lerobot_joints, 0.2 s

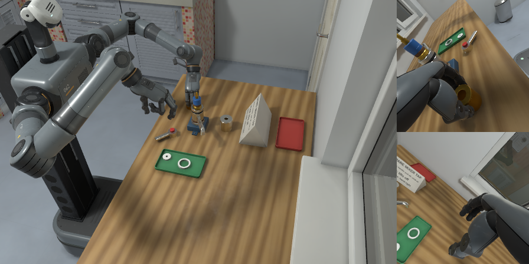R joints 80 74 -39 109 -100 95 -130, 507 -144 355, 0 0 -100, 100 0 0, 64, tips 17 6 124, 27 86 125, 6 86 125, -13 40 67. L joints 20 84 -28 111 114 -61 -59, 481 304 41, 0 0 -100, -20 98 0, 38, tips 17 -18 123, 26 -74 125, 6 -72 124, -14 -43 56. Torso joints 591. Base. Camera 852 -929 1077, -19 69 -70, 97 23 -4
{"right_j1.pos": 80.0, "right_j2.pos": 74.3, "right_j3.pos": -39.5, "right_j4.pos": 108.6, "right_j5.pos": -100.1, "right_j6.pos": 95.3, "right_j7.pos": -129.9, "right_grip.pos": 66, "right_thumb_x.pos": 16.9, "right_thumb_y.pos": 6.2, "right_thumb_z.pos": 124.0, "right_index_x.pos": 27.2, "right_index_y.pos": 86.3, "right_index_z.pos": 124.7, "right_middle_x.pos": 5.6, "right_middle_y.pos": 86.5, "right_middle_z.pos": 124.6, "right_ring_x.pos": -13.1, "right_ring_y.pos": 40.0, "right_ring_z.pos": 66.8, "left_j1.pos": 19.9, "left_j2.pos": 83.9, "left_j3.pos": -27.6, "left_j4.pos": 111.0, "left_j5.pos": 113.7, "left_j6.pos": -61.3, "left_j7.pos": -58.7, "left_grip.pos": 40, "left_thumb_x.pos": 17.0, "left_thumb_y.pos": -18.2, "left_thumb_z.pos": 123.4, "left_index_x.pos": 26.0, "left_index_y.pos": -74.1, "left_index_z.pos": 124.8, "left_middle_x.pos": 5.6, "left_middle_y.pos": -72.1, "left_middle_z.pos": 124.2, "left_ring_x.pos": -13.6, "left_ring_y.pos": -42.9, "left_ring_z.pos": 56.2, "t1.pos": 591.2, "forward.pos": 0.0, "left.pos": 0.0, "turn_left.pos": 0.0}

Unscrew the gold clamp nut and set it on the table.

{"right_j1.pos": 80.1, "right_j2.pos": 74.3, "right_j3.pos": -39.5, "right_j4.pos": 108.6, "right_j5.pos": -100.1, "right_j6.pos": 95.3, "right_j7.pos": -129.9, "right_grip.pos": 67, "right_thumb_x.pos": 17.0, "right_thumb_y.pos": 6.0, "right_thumb_z.pos": 124.0, "right_index_x.pos": 27.2, "right_index_y.pos": 86.1, "right_index_z.pos": 124.7, "right_middle_x.pos": 5.6, "right_middle_y.pos": 86.7, "right_middle_z.pos": 124.6, "right_ring_x.pos": -13.1, "right_ring_y.pos": 39.9, "right_ring_z.pos": 66.1, "left_j1.pos": 19.9, "left_j2.pos": 84.0, "left_j3.pos": -27.5, "left_j4.pos": 110.9, "left_j5.pos": 113.8, "left_j6.pos": -61.3, "left_j7.pos": -58.6, "left_grip.pos": 42, "left_thumb_x.pos": 17.0, "left_thumb_y.pos": -17.2, "left_thumb_z.pos": 123.4, "left_index_x.pos": 26.0, "left_index_y.pos": -76.1, "left_index_z.pos": 124.8, "left_middle_x.pos": 5.6, "left_middle_y.pos": -74.1, "left_middle_z.pos": 124.2, "left_ring_x.pos": -13.5, "left_ring_y.pos": -42.9, "left_ring_z.pos": 56.1, "t1.pos": 591.1, "forward.pos": 0.0, "left.pos": 0.0, "turn_left.pos": 0.0}
